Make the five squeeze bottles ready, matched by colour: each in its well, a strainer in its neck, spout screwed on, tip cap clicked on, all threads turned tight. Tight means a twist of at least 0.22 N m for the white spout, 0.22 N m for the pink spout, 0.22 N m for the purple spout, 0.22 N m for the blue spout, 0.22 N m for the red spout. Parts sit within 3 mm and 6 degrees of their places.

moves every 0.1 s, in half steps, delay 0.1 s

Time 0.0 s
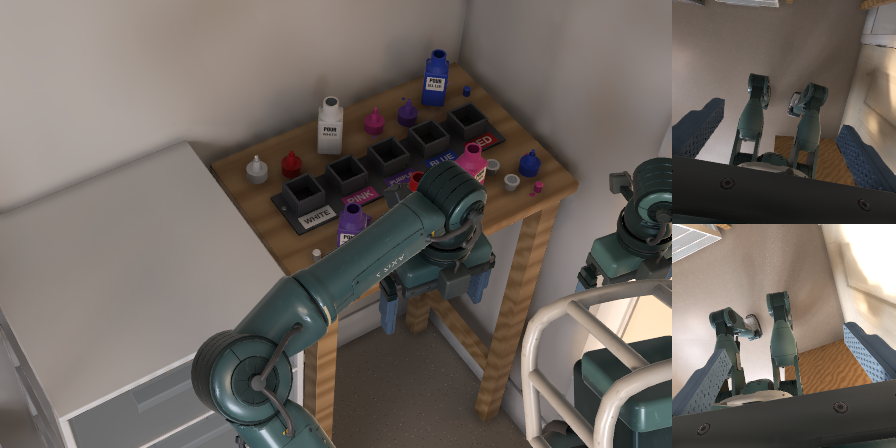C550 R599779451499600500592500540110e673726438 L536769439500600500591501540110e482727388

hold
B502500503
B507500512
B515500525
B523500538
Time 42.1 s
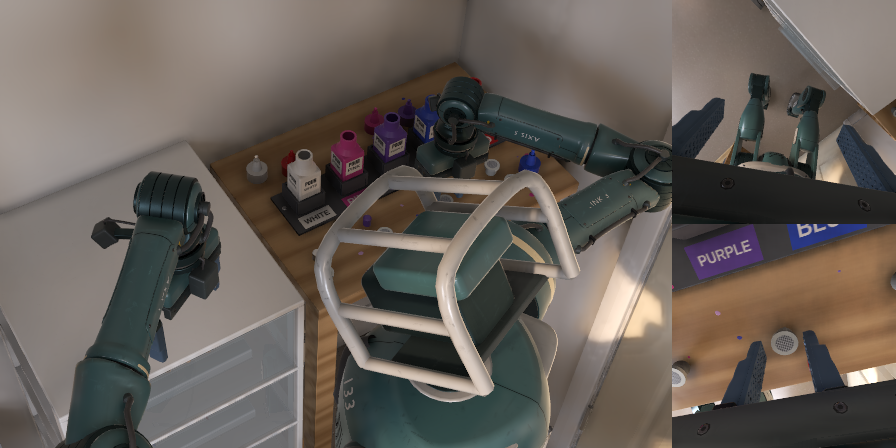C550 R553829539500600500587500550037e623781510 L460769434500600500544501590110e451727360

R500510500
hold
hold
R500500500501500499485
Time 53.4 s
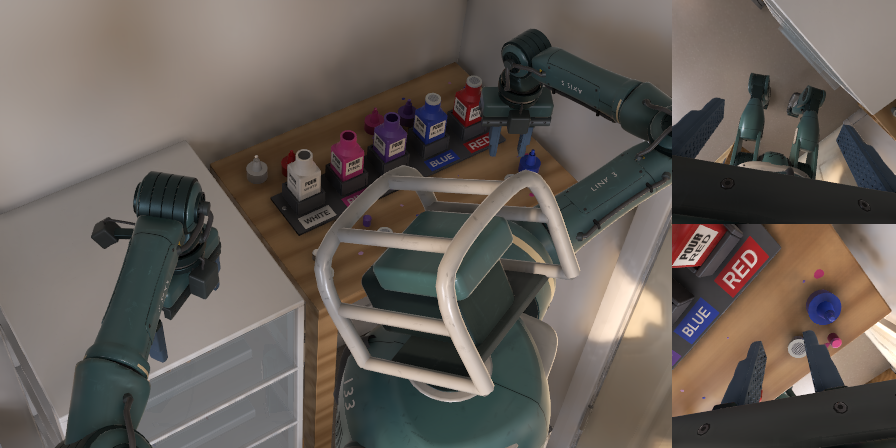C550 R580822556500600500600500501037e623752498 L460769434500600499544501590110e451727360

R512522473499502499500
hold
hold
R500500500500500500500
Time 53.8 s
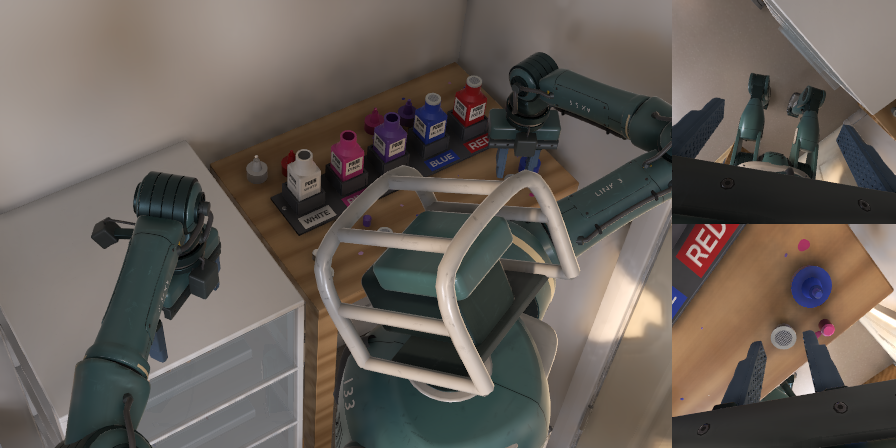C550 R582826551500600500600500499037e626751493 L460769434500600499544501590110e451727360

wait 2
R500512503
R500522503
R500524503
R500518500
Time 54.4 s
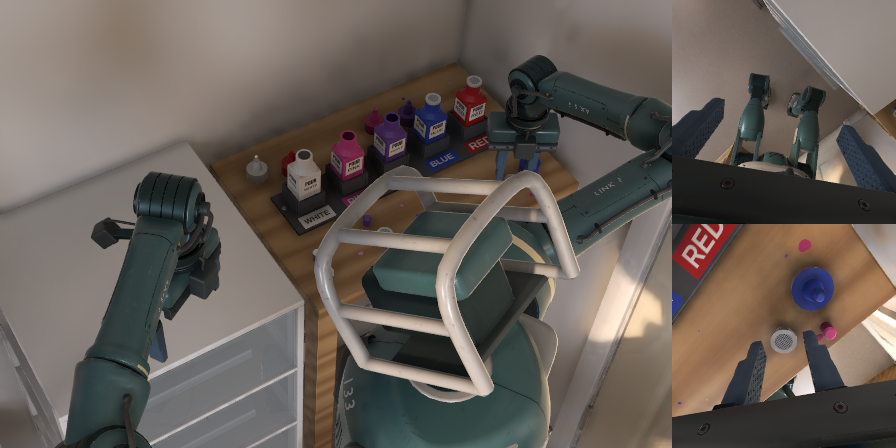C550 R582829551500600500600500499037e626752494 L460769434500600500544501590110e451727360

R500510500
hold
hold
R500500500500500500485
hold
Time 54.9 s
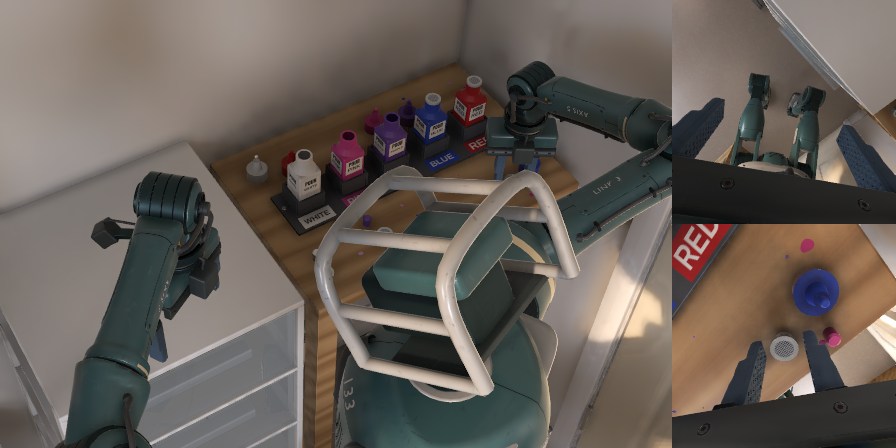C550 R582831551500600500600500499037e625752494 L460769434500600500544501590110e451727360

hold
hold
hold
hold
R500488500500500500495
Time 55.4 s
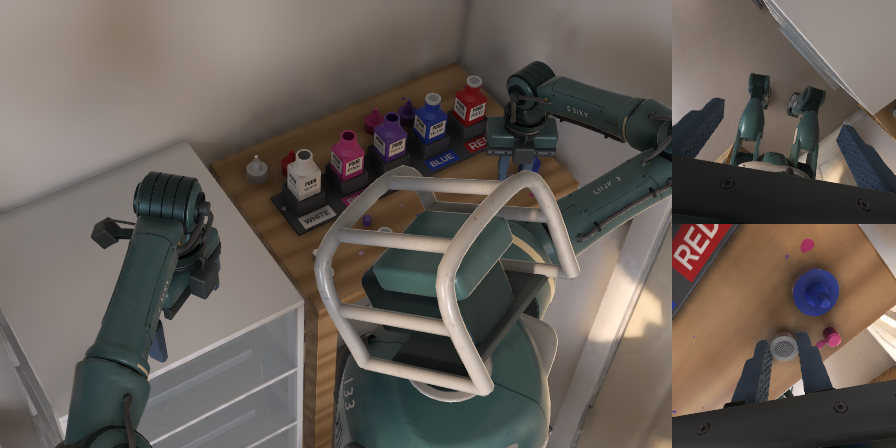C550 R582831551500600500600500499025e625752494 L460769434500600500544501590110e451727360

R497474500e504502493
R489452503
R475434506
R452420512
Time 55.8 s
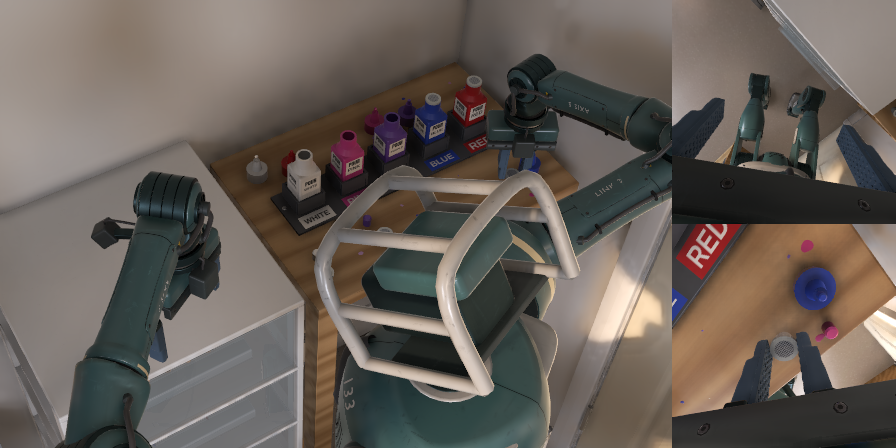C550 R581826551500600500600500499025e626752494 L460769434500600500544501590110e451727360

R430416518500498500500
R414418522
R407426524500498500500
R404444524499498501500
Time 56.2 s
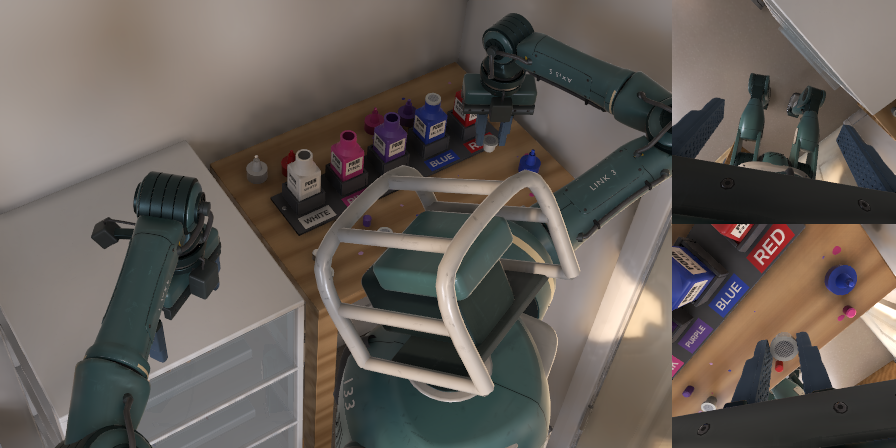C550 R568808554501600500600499500025e621749501 L460769434500600499544501590110e451727360

R401464524499496501500
R401486524
R404498524501498501500
R411502522501498501500
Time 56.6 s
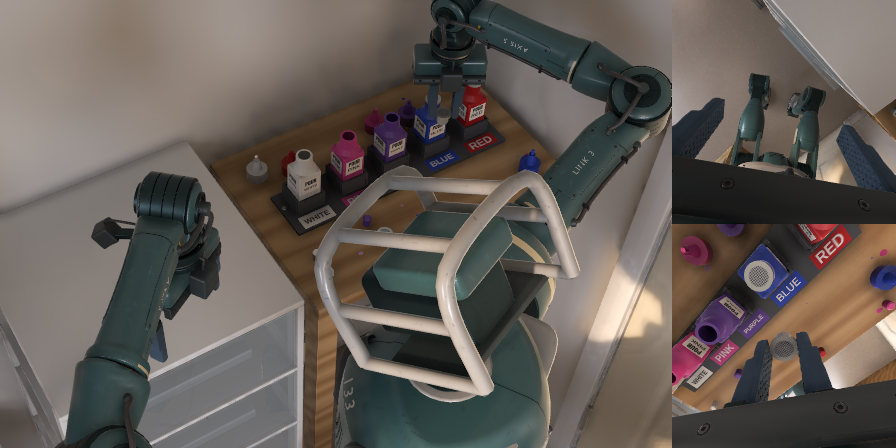C550 R548799559501600499600500503025e609750517 L460769434500600500544501590110e451727360

R422502519
R444502515500498500500e457520539
R466500509e472498517
R484498504
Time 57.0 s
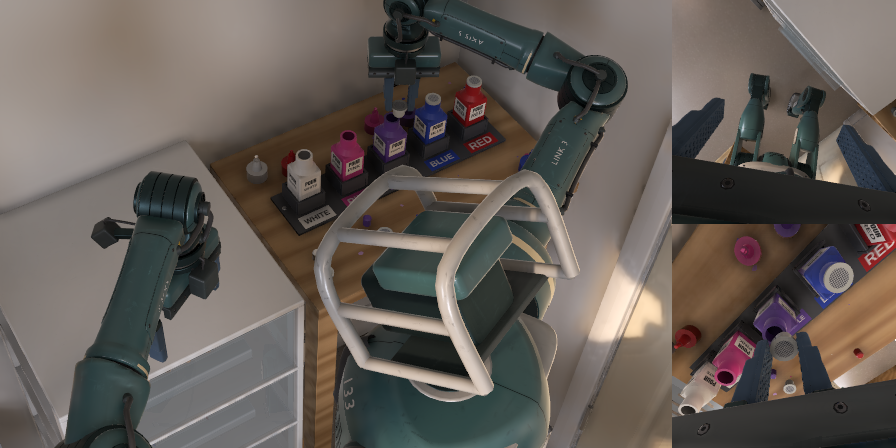C550 R533799562500600500600500503025e597757529 L460769434500600499544501590110e451727360

hold
hold
R500500500
R500502500
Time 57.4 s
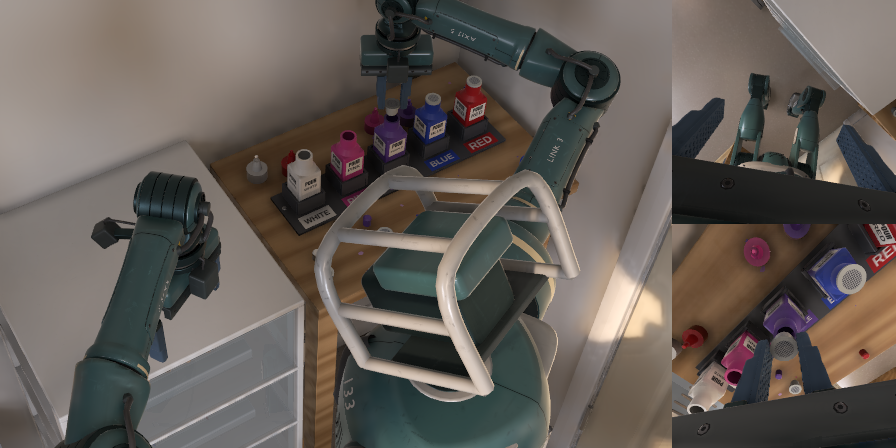C550 R530799563500600500600500504025e596756529 L460769434500600500544501590110e451727360

R501508499
R504514499
R503518500
R501522501
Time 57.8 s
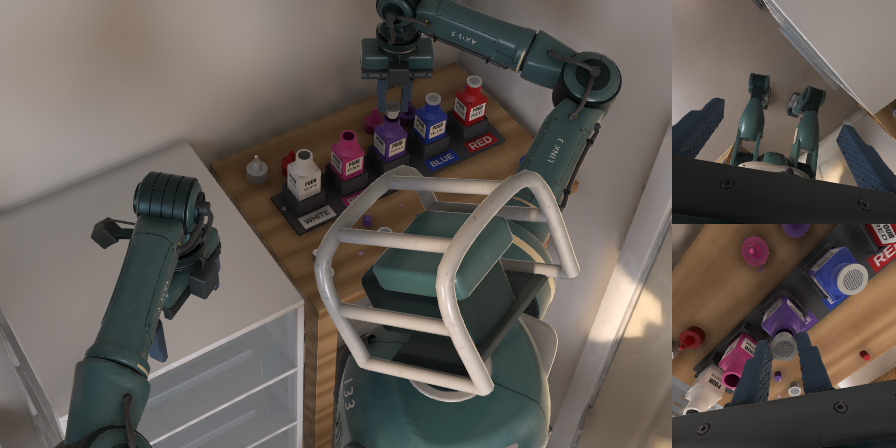C550 R531801563500600500600500504025e596756529 L460769434500600500544501590110e451727360

R500524500
R500520500
R500512500
hold
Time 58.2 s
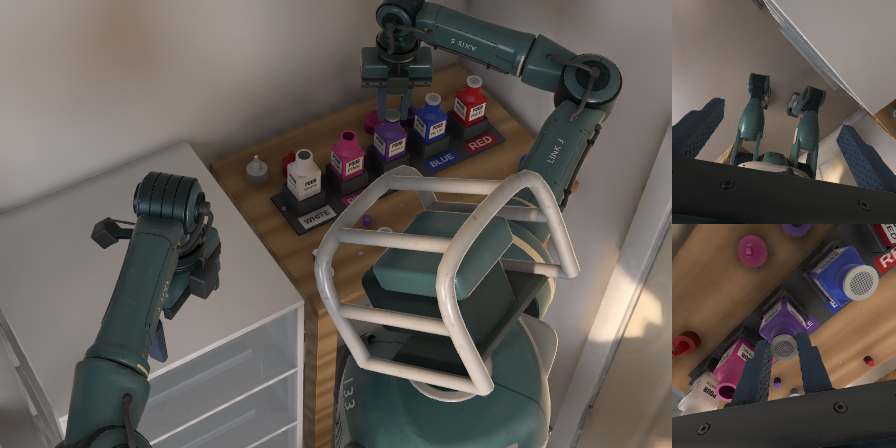C550 R531806563500600500600500504025e597757529 L460769434500600500544501590110e451727360

hold
R501502499500500500512
hold
R500502500
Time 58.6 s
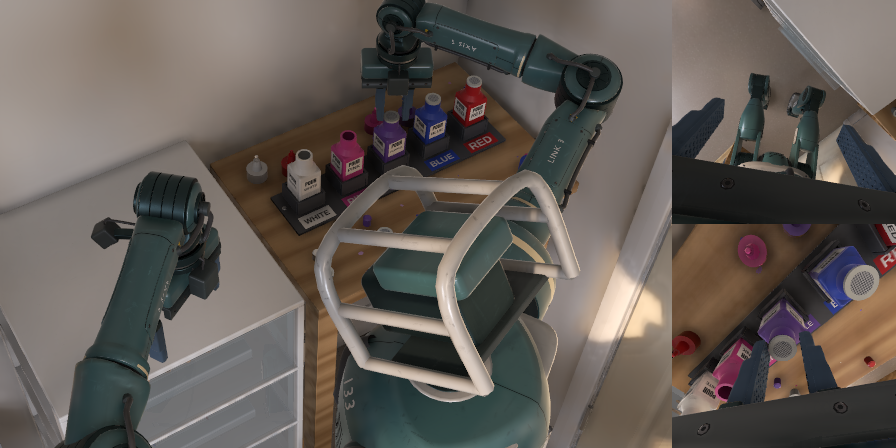C550 R531806563500600500600500504030e597757529 L460769434500600500544501590110e451727360

hold
R499500501
R500494500
R501488496
R507488476
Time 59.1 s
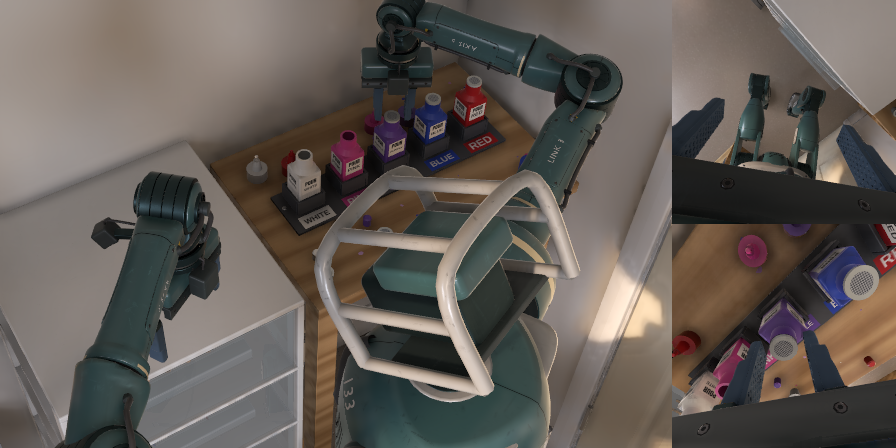C550 R531805563500600500600500504037e597757529 L460769434500600499544501590110e451727360

R514496452
R519512423
R517530399500502500500
R506550388
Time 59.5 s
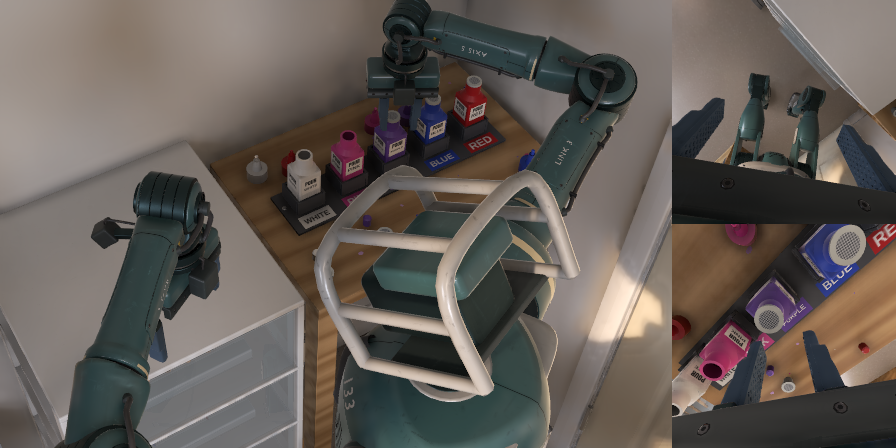C550 R533805553500600500600500504037e602753524 L460769434500600499544501590110e451727360

R492568391
R473576399
R463572409499502501500
R467554431
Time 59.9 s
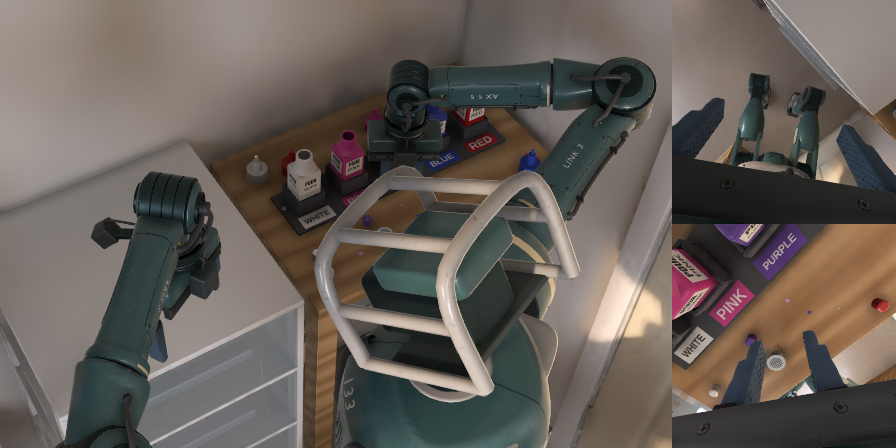C550 R532818531500600500600500503037e605751520 L460769434500600499544501590110e451727360

R477534458
R487516482
hold
hold
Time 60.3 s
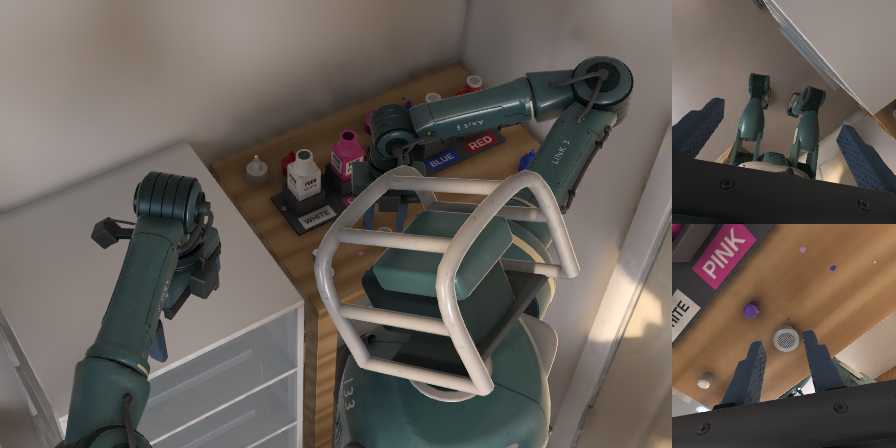C550 R527826520500600500600500502037e600756526 L460769434500600499544501590110e451727360

hold
hold
R503510500
R506520500
R504522499
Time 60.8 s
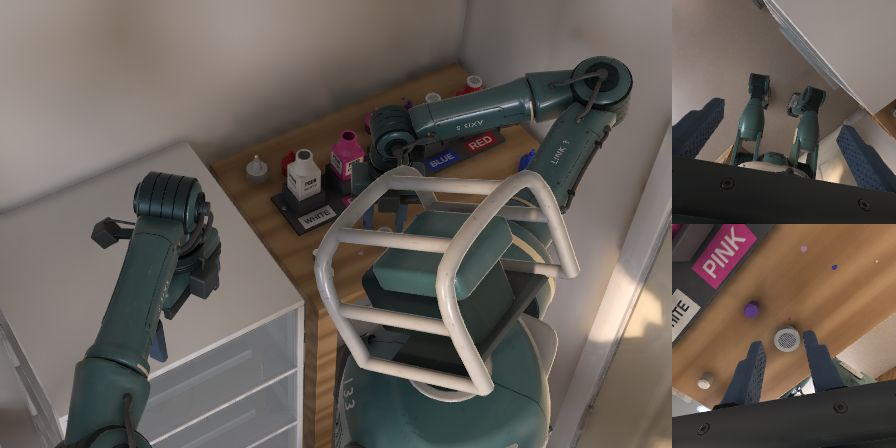C550 R527827520500600500600500502037e601756526 L460769434500600500544501590110e451727360

R501516499
R500510500
hold
R500500500
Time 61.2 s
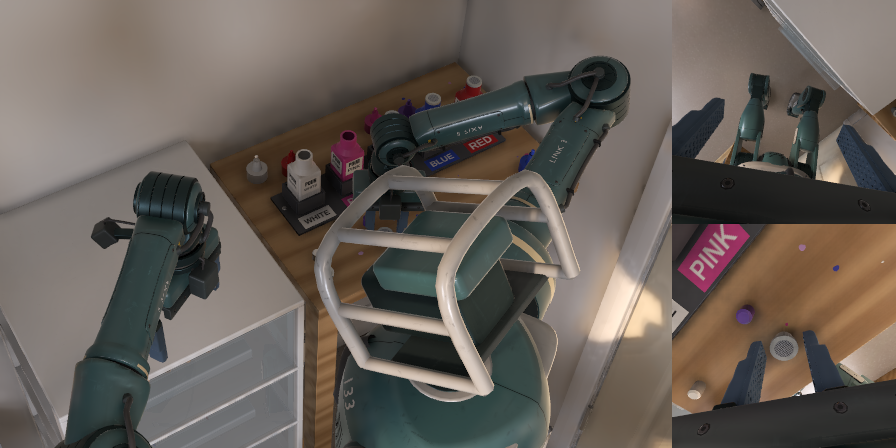C550 R528830520500600500600500502037e600756527 L460769434500600500544501590110e451727360

R500500500500500500485
hold
hold
hold
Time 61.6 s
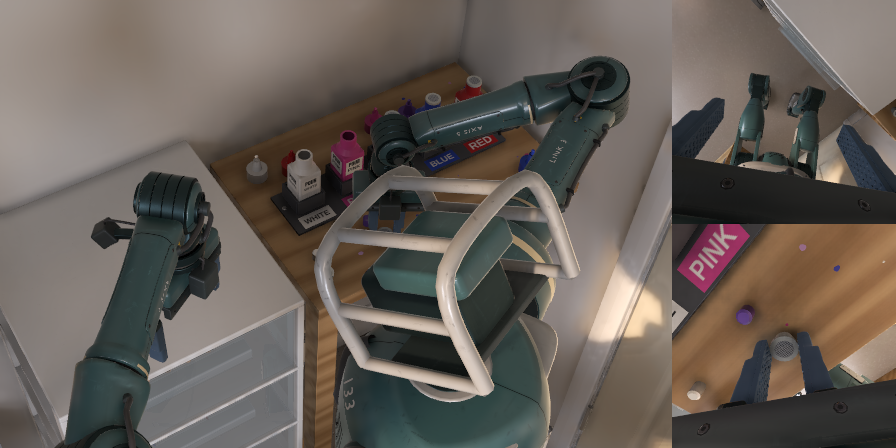C550 R528831520500600500600500502026e600756527 L460769434500600500544501590110e451727360

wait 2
R500486500500500500495
R499468501
R493442513
R486422528
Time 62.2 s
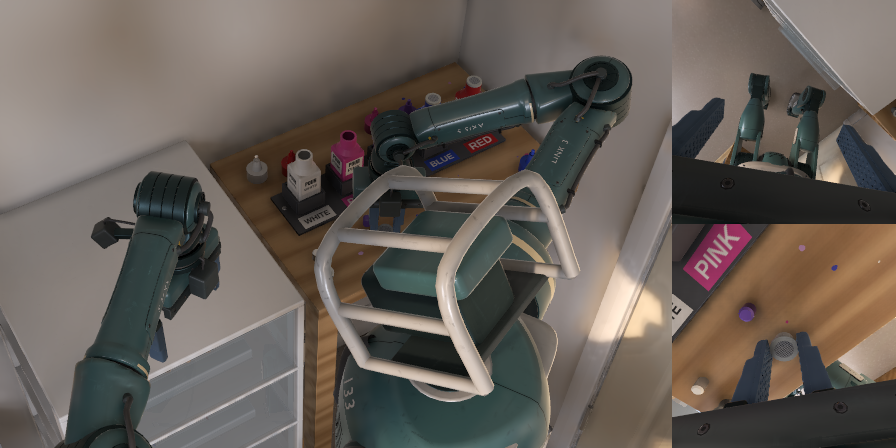C550 R528828520500600500600500502025e601756526 L460769434500600500544501590110e451727360

R475410551
R467410568
R466422573e458524534
R470438568e459470513
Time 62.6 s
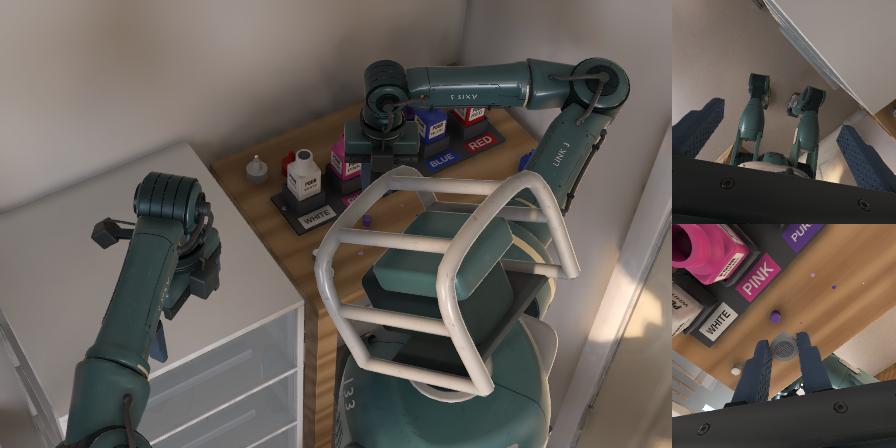C550 R523809530500600500600500502025e598759529 L460769434500600500544501590110e451727360

R468450567e459430496
R464466571e453434496
R465486567
R478504548
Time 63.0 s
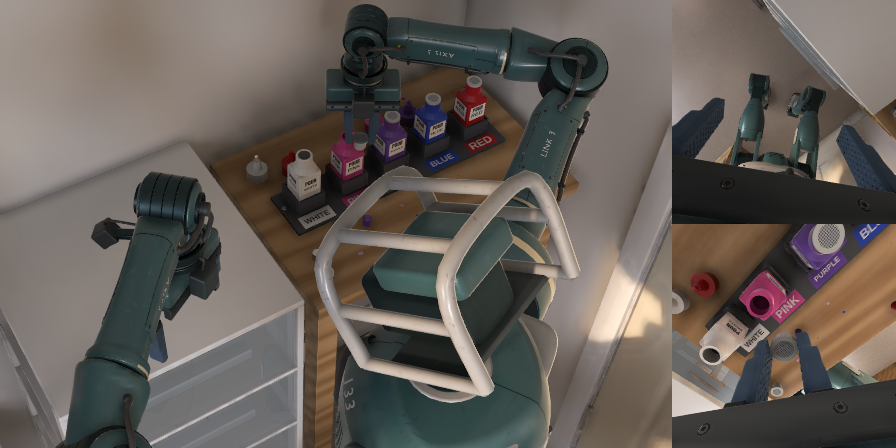C550 R516798545500600500600500502025e589750530 L460769434500600500544501590110e451727360

R486512528
hold
R499502504
hold
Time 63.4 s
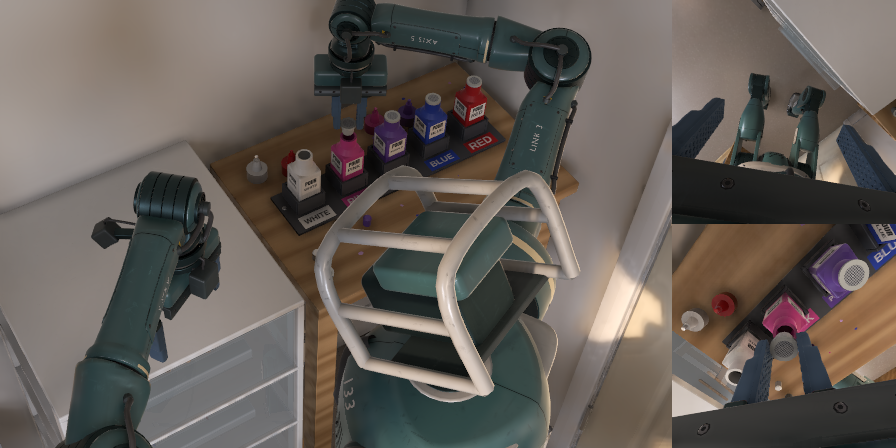C550 R512800552500600500600500502025e584747531 L460769434500600500544501590110e451727360

hold
R503508500
R504514501
R501520501
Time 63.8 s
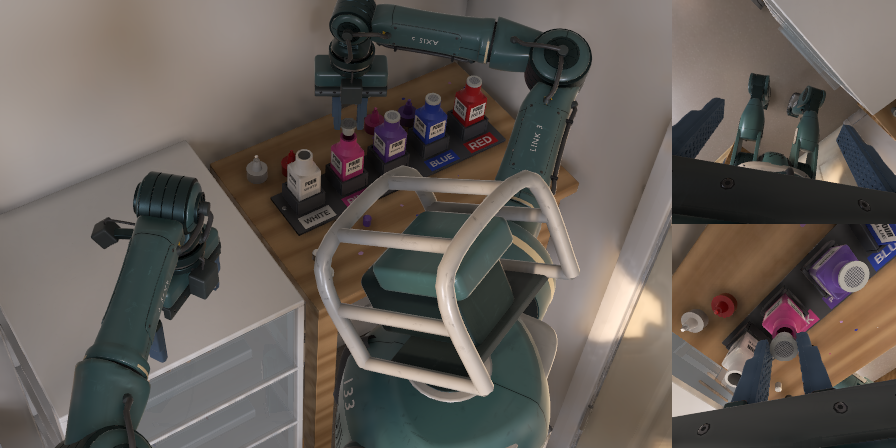C550 R513800552500600500600500502025e584748531 L460769434500600500544501590110e451727360

R500522500
R500522500
R501518501
R500510500
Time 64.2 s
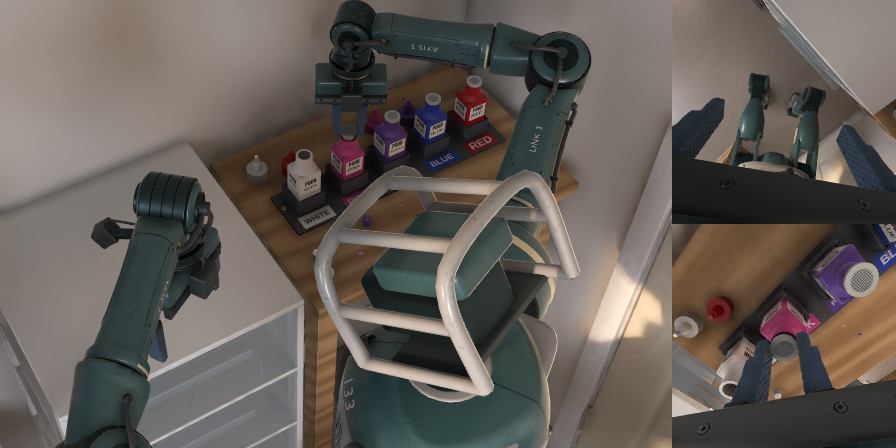C550 R513805552500600500600500502025e585750532 L460769434500600500544501590110e451727360

R500504500
hold
hold
R500502500501500499512
hold
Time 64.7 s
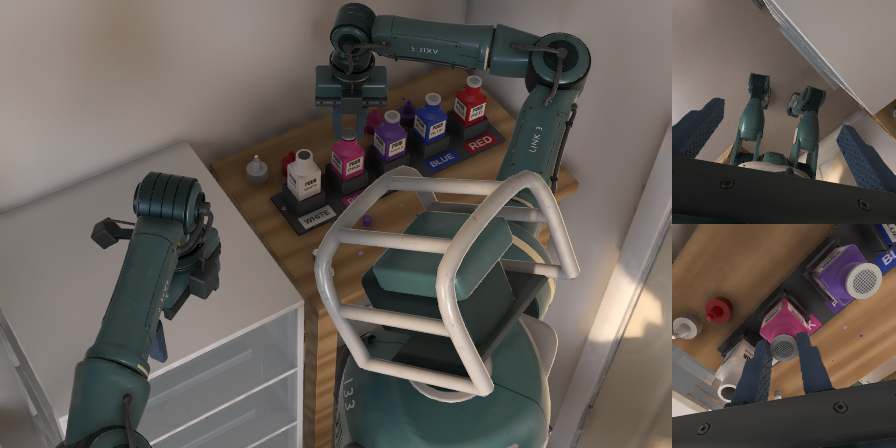C550 R513806552500600500600500502025e585751532 L460769434500600500544501590110e451727360

hold
hold
R500498500
R500492500
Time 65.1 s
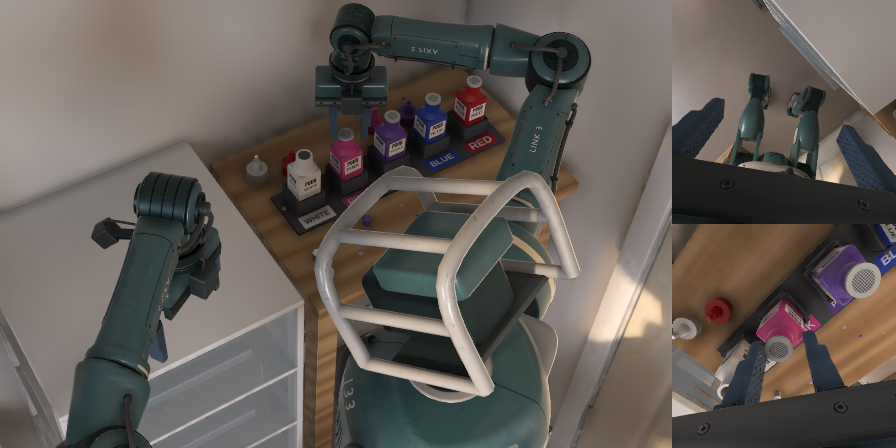C550 R513805552500600501600500502037e585750532 L460769434500600500544501590110e451727360

R498488490
R495490473500502500500
R489498448
R482502424
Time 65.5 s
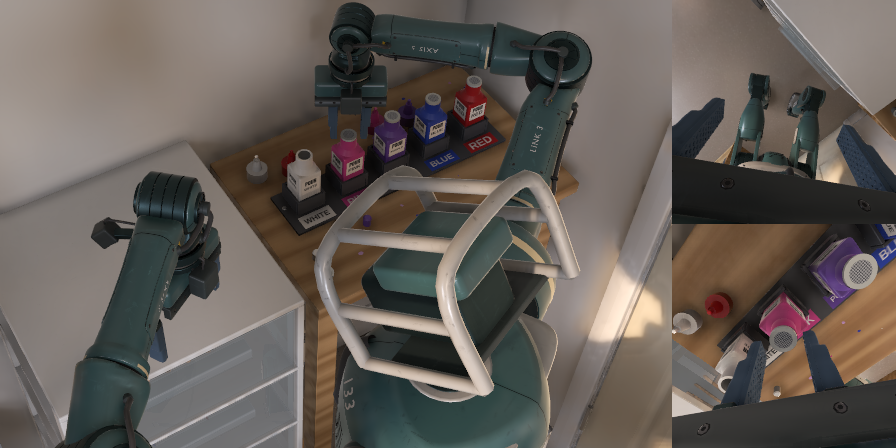C550 R512804549500600500600500502037e585749531 L460769434500600500544501590110e451727360

R479512404
R477526394499502501500
R477546391
R477564391
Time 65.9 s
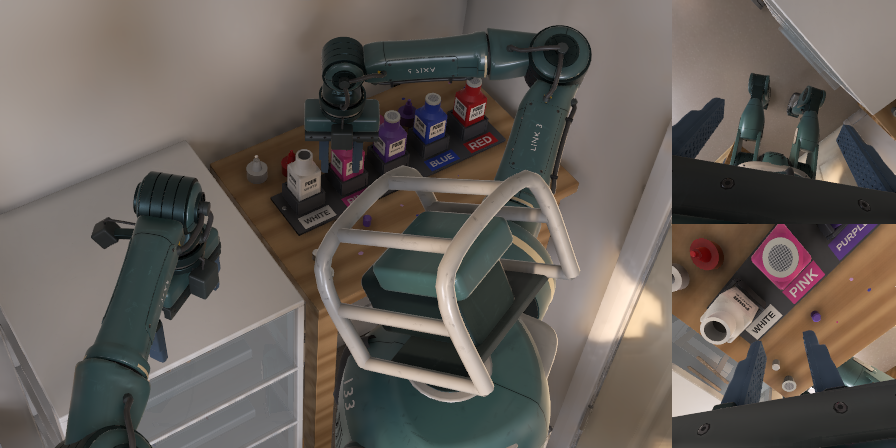C550 R509806530500600501600500501037e583745530 L460769434500600499544501590110e451727360

R479574393497502500500
R480574397
R483560417499502501500
R488542441
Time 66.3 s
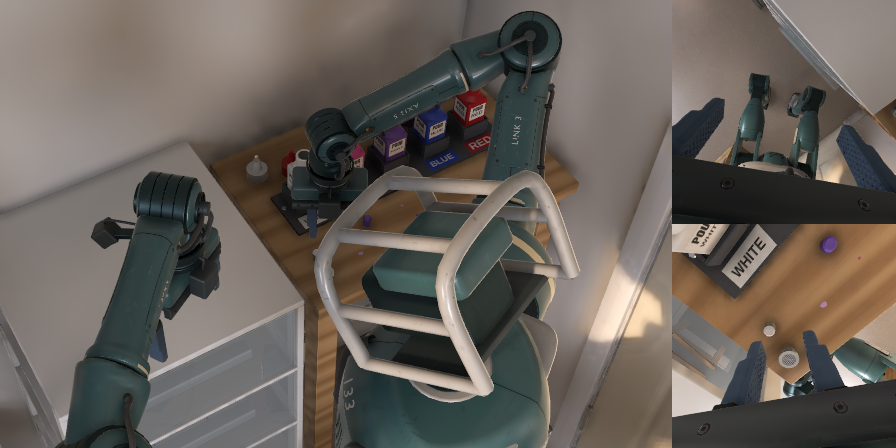C550 R505821508501600500600499499037e570738530 L460769434500600499544501590110e451727360

R493522468
R496510487
hold
hold
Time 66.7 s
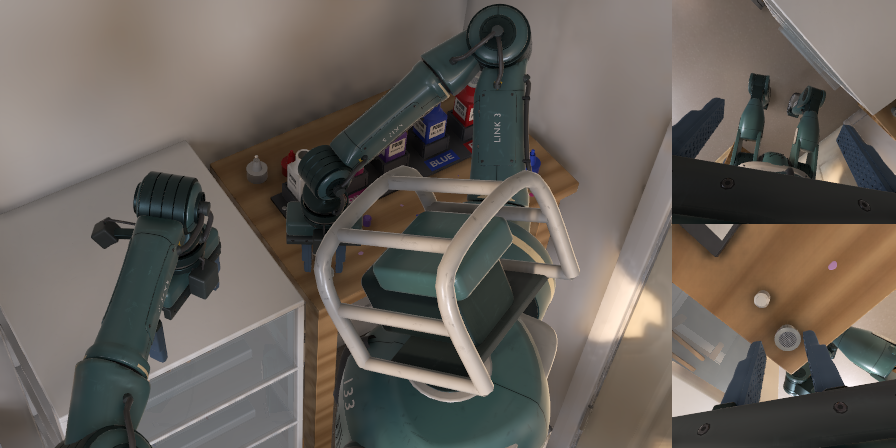C550 R503827500500600500600500498037e562735529 L460769434500600499544501590110e451727360

hold
hold
R504508501
R508516500
R508520500
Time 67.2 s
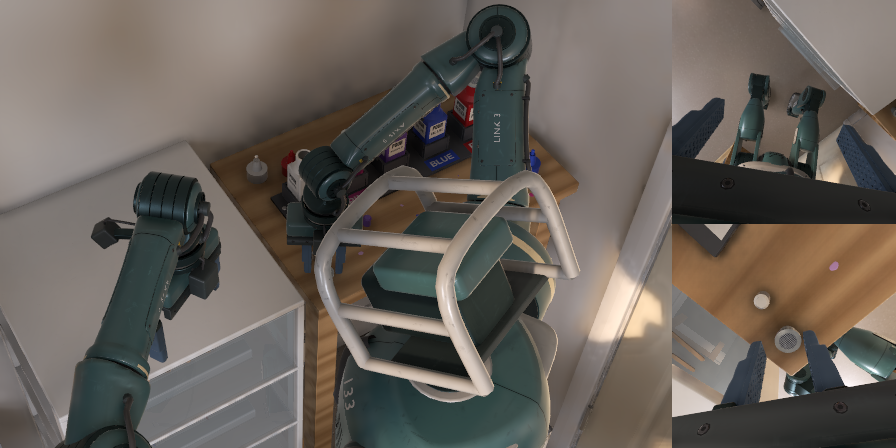C550 R504828500500600500600500499037e562735529 L460769434500600500544501590110e451727360

R503516500
R500508500
hold
hold
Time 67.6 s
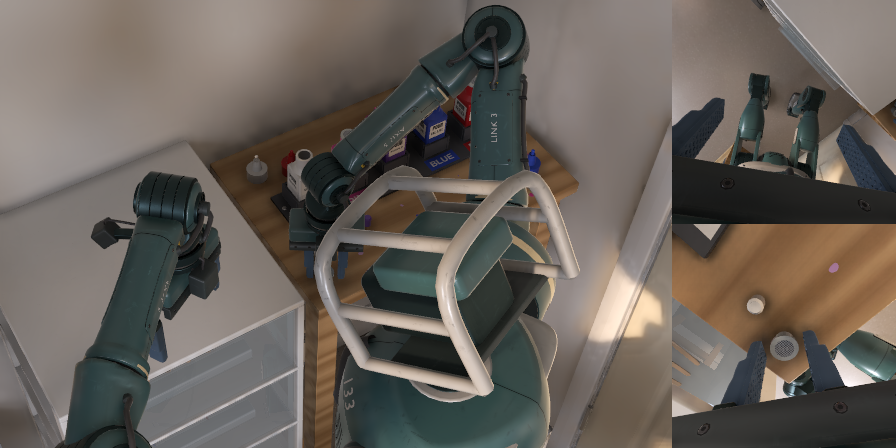C550 R504830500500600500600500498037e561736529 L460769434500600500544501590110e451727360

R500500500500500500485
hold
R500502500
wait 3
R500488500500500500495
